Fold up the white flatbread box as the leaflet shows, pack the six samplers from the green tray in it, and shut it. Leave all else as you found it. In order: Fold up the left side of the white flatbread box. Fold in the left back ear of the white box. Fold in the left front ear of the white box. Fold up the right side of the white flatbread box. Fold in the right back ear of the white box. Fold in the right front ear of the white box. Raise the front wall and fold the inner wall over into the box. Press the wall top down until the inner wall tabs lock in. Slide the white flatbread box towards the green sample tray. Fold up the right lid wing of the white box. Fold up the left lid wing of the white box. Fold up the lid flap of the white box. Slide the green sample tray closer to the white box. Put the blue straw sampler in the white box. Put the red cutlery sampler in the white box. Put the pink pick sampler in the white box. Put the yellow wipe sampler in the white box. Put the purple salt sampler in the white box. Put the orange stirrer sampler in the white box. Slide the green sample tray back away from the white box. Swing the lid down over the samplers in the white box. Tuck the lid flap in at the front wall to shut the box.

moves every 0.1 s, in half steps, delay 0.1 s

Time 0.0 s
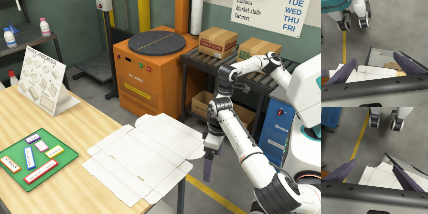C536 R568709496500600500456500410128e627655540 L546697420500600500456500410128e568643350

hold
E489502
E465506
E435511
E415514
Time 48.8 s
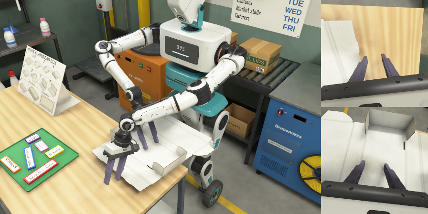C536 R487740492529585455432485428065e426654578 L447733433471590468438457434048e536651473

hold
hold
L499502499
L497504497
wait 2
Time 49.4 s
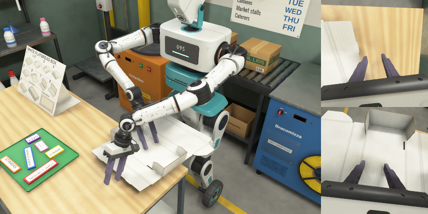C536 R487740492529584455432486428065e426654578 L447733432471590468438457434048e536651473

hold
L505502509501502501500
L510502518500502503500
R497536508508500500500 L513504515e518482484
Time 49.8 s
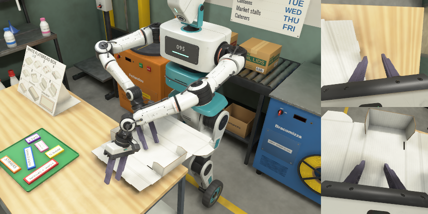C536 R487740492529584455432486428065e426654578 L448733435470590468438456435048e539650471

R497538508511500498500 L509508510
R497538508513500496500 L507512505
R497538508514500495500 L505512506501500499500
R497538508516500494500 L508508509
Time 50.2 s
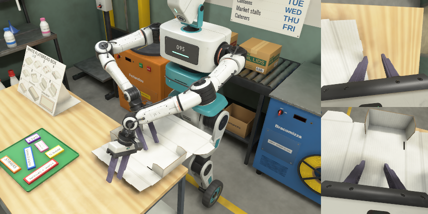C536 R487741492534585461431494427065e427654577 L449733436469589467439455435046e540649469

R498536510514500495500e508514491 L511504512
R498536510511500498500e509510486 L516496518
L519490524
L521488527
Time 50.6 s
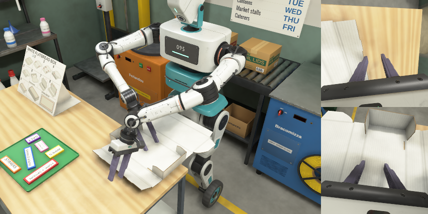C536 R487741492538586465432500427065e427654576 L451731437468589466439454435045e543645467

L520488525
L520486525506502495500
L520486525
L520488525
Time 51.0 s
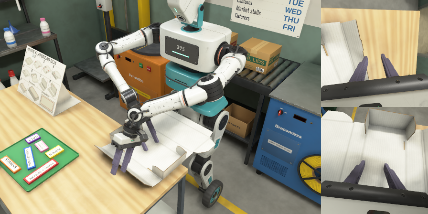C536 R487741492538586465432500427065e427654576 L455725441469589467439454435046e547641465

L520488525506502495500
L520486522
L519486521506500495500
L520486522506500495500
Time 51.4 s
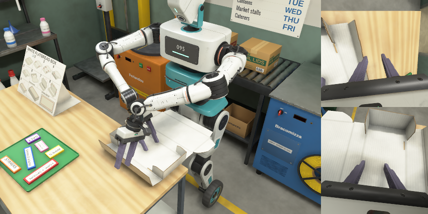C536 R487741492538586465432500427065e427654576 L459721445470590469438457434047e550637464

L521488524506500495500e513480496
L523492525506500495500e511478498
L525494528507500493500
L528498531509500492500
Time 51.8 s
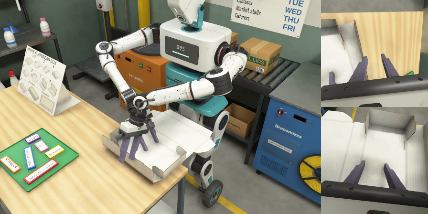C536 R487741492538586465432500427065e427654576 L463718450473592471437461433047e553633463

L529500533510502491500
L531506534513502488500
L533512534516500485500
L533520534517500483500
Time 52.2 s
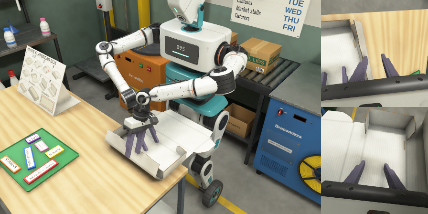C536 R487741492538586465432500427065e427654576 L470717457479596479434470431047e555632462

L533526534518500481500
L531534531519500483500
L525536526518500484500
L517536517512500487500
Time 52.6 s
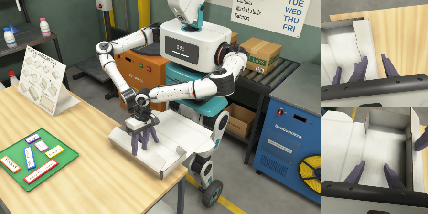C536 R487741492538586465432500427065e427654576 L476722464491599491432487428047e554635462

L511534509509500489500e486514505
L507532505509500492500e486512505
L504532502507500493500
L503526500
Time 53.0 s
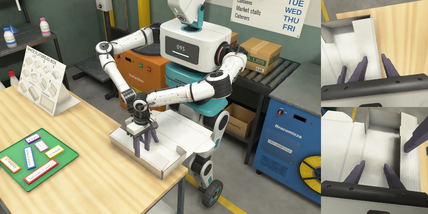C536 R487741492538586465432500427065e427655576 L478726466497600498431496427048e552638463

hold
hold
hold
L496530493503500497500
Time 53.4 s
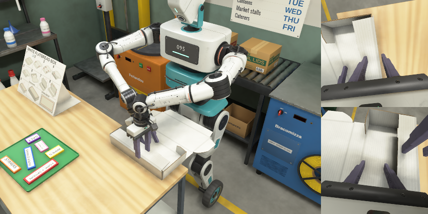C536 R487741492538586465432500427065e427655576 L478727466498600498431497427048e551638463

L493546493504500496492
L495552491502500496500
L496554493497500497500
L497546494
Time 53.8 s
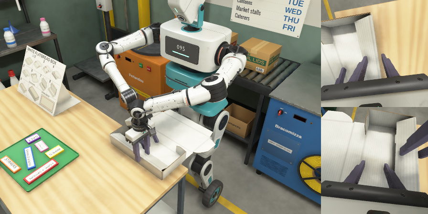C536 R487741492538586465432500427065e427655576 L478733466501600501431501427048e549642464

L496538496497500500500
L497536497496500498500
L496530496496502498460
L496520493
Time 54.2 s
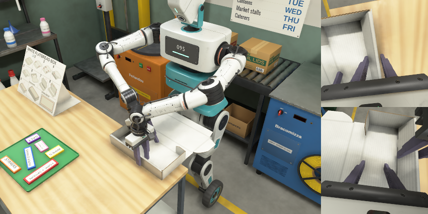C536 R487741492538586465432500427065e427655576 L478739466503600498431501428025e546646466

L496512493500500500500
L495514491
L493514490
L493516490501500507500
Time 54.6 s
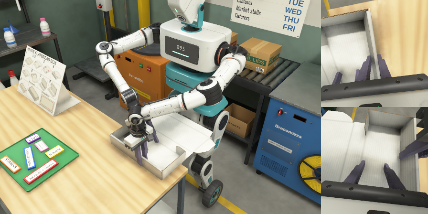C536 R487741492538586465432500427065e427655576 L477739465504600499431502428022e545647466

L492514488505500512500
R497534508507500502500 L491514490508500515500
L489514488509500519500
L489516488510500518500e532506485
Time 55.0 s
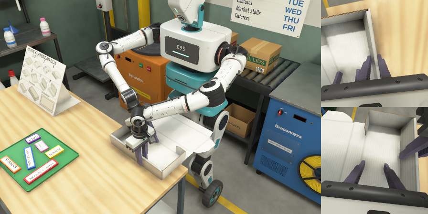C536 R487741492538586465432500427065e427655576 L477739465498600506431503427022e549648464

L488516487510500518500e533508486
L488516487509500519500
L487516485508502517500
L485516486508502517500
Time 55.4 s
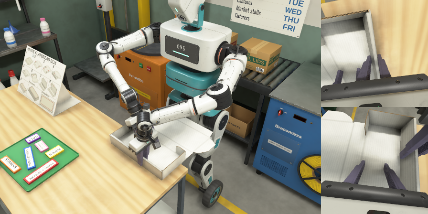C536 R487741492538586465432500427065e427655576 L477739465490599514432503427022e554649462

L484516485506502516500
L487516485500500508500
L487516485490500501500
L487516485485500495500
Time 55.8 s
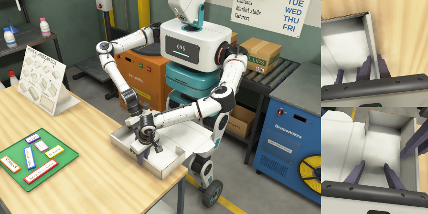C536 R487741492537586464431500427065e427654576 L477739465487598517432503427022e556650461

L488516484482502492500
L488514484485502492500
L488514484486502494500
L488512484493502501500
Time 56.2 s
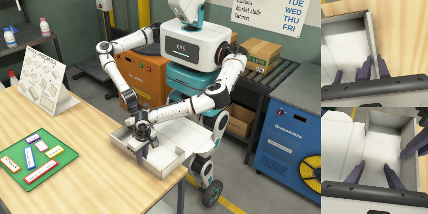C536 R487741492537586464431500427065e427654576 L477739465494599510432503427020e552649463

L488512484501502510500
L488512484506500516500
L487512485509500519500
L487512485509500519500
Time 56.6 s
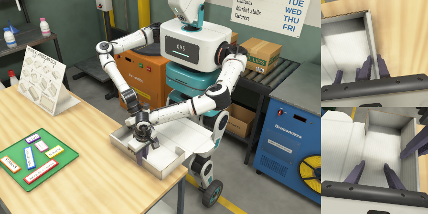C536 R487741492537586464431500427065e427654576 L477739465489598515431503427020e554650462

L487512485508500517500
L487512485502500514500
hold
hold
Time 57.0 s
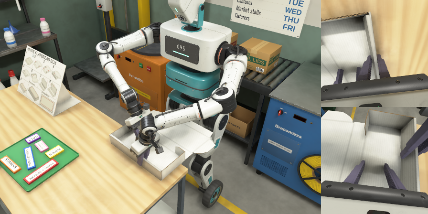C536 R487741492537586464431500427065e427654576 L477739465484597520431503427020e558652460

L487514485492502500500
L485512484486502496500e477488507
L488512484483502493500e471482510
L488512484485500492500
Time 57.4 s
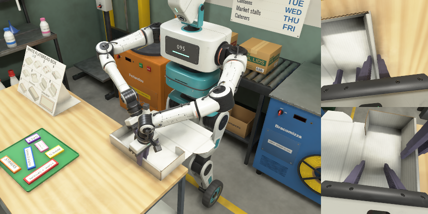C536 R487741491537586464431500428065e427654576 L476739465489598515431503427019e554650462

L488510484484500491500
L490510482484502491500
hold
L491508484493500501500
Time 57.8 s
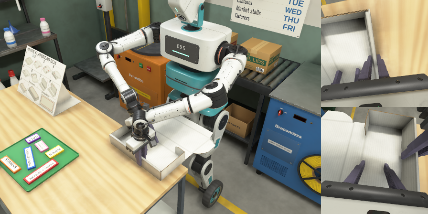C536 R487741491537585464431500428065e427654576 L476739464496600508431503428016e549648464

hold
hold
L491508484500500508500
L489508485504500513500
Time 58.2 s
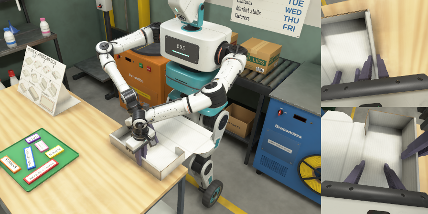C536 R487741491537585464431500428065e427654576 L476739464495600508431503428016e550648464

L489508485509500516500
L488508484510500518500
L488508484509500519500
L488508484508500517500
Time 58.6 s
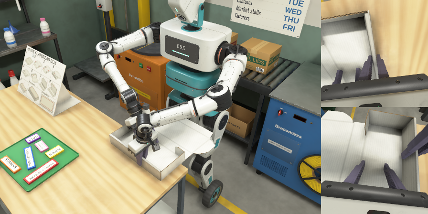C536 R487741491537586464431500428065e427654576 L476739464487598517431503428016e556651461

hold
hold
hold
hold
L488510484491500502500
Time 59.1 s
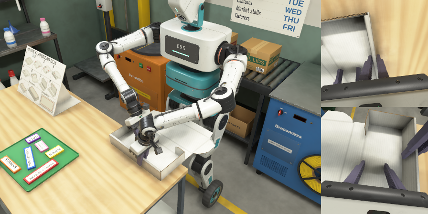C536 R487741491537586464431500428065e427654576 L476739464484597520431503428015e557652461

L488510484486500496500
L489510485484500491500
L489510485484500491500
L489508485484500491500
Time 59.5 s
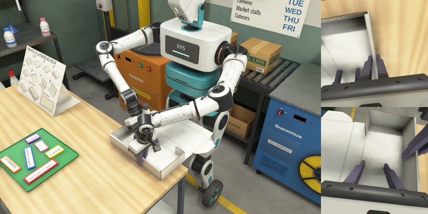C536 R487741491537586464431500428065e427654576 L476739464490599514431503428014e553650462

L492508485485500492500
L492506485489500494500
hold
hold
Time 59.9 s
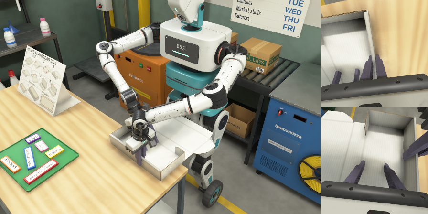C536 R487741491537585464431500428065e427654576 L475739464495600507431502428010e549649464

R495516515 L495506488496500501497
R488496516 L496504490
R474466513 L499504493
R463434501
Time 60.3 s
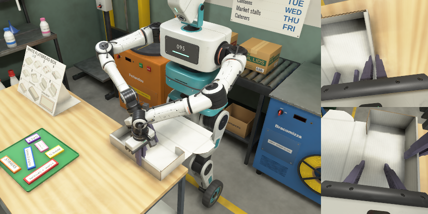C536 R485740493537587467432501427065e426652578 L475739463495600507431501428010e550648464

R448436493 L503504500
R433452482
R423464477
R428472479
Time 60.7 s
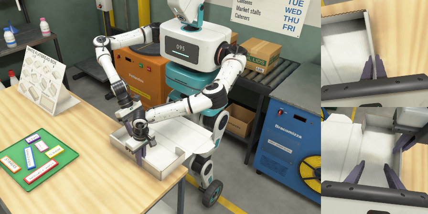C536 R472727491537587467432501427065e424648582 L475739463495600506431501428010e550648463

R451492487
R479514497500502500500
R498528504
R505536506
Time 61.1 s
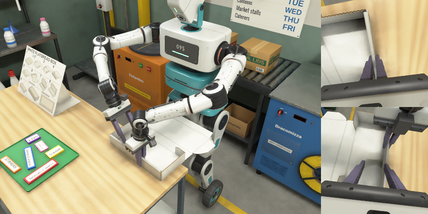C536 R464726489537587467431502427065e423649583 L475739463495600506431501428010e550648463

R509546510
R512556513
R511556515
L499504499499500499500
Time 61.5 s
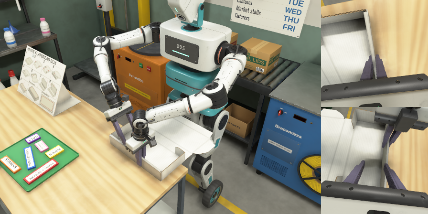C536 R464727489535586462431497428065e423650584 L475739463495600506431500428010e550648464

R511550515
L500504500499500499504
hold
R505502503503498497500
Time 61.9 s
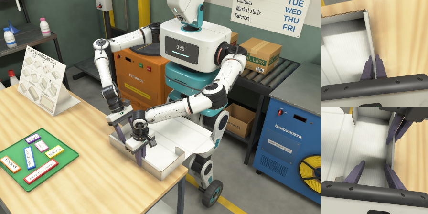C536 R465734490537587466431501427065e424653583 L475739463495600506432501427010e550648464

R505510503503498497500
R507512502503500497500
R507512502503500497500
hold
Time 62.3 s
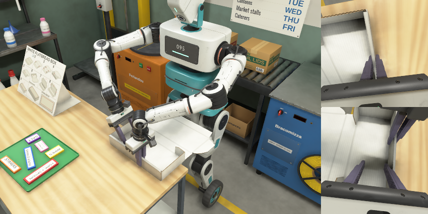C536 R466735491538587468432503427065e424654582 L475739463495600506432501427010e550648463

hold
hold
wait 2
R500498503
hold
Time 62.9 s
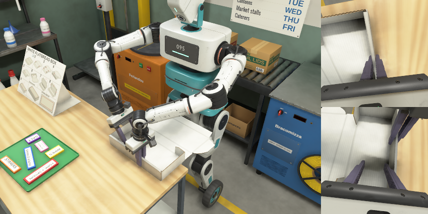C536 R467736491539587469432504427065e424655582 L475739463495600506432501427009e550648464

hold
hold
R497478500500500500494
R494456500499500501500
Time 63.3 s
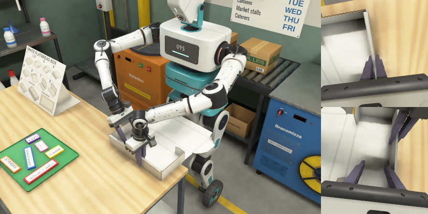C536 R467735492539587469432504427065e424655582 L475739463495600506432501427009e550648464

R492448500
R490454498499500501494
R488468489499500501494
R484484482500500500494
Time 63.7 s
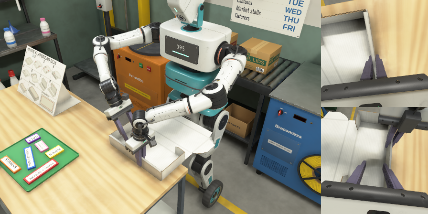C536 R465725491538587467432502427053e423649584 L475739463495600506432501427009e550648464

R480496478500500500494
R479500476500500500494
R480502475500500500494
R480502475500500500494
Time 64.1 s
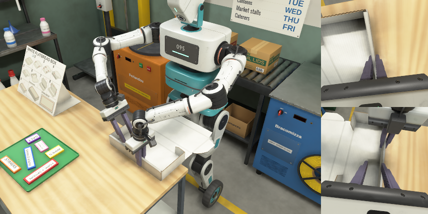C536 R460724485538587467432502427041e425650580 L475739463495600506432501427009e550648464

R480500475500500500494
R479500476499500501494
R488500487500500500494
R496502496500502500494
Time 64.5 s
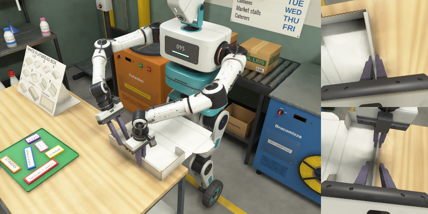C536 R456724481538587467432502427029e426651577 L475739463495600506432501427009e550648464

R500502497500500500494
R500500500500500500494
R500500500500500500494
R499500501499500501494
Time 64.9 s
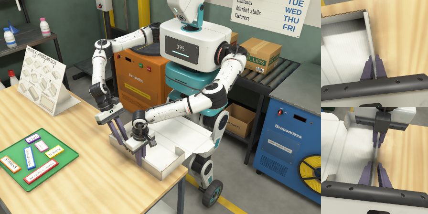C536 R456723481538587467432503427018e427651577 L475739463495600506432501427009e550648464

R500502500500500500494
R499500499500500500495
R501500499500500500496
R500500500
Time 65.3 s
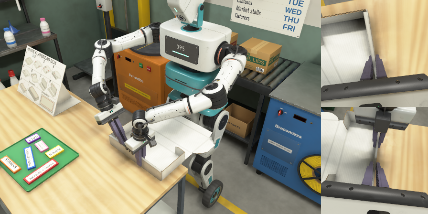C536 R456723481538587467432502427005e427651577 L475739463495600506432501427009e550648464

R500502500500500500497
hold
R499506499
R499508499
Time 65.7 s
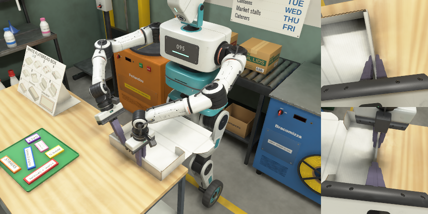C536 R456724481538587467432502427000e427651577 L475739463495600506432501427009e550648464

R500510500499500501500
R501514501
R500520503
R498526504
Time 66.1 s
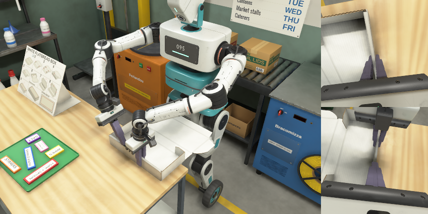C536 R456726481537586466432501427000e426652577 L475739463495600506432501427009e550648464

R500536506
R498540507
hold
hold
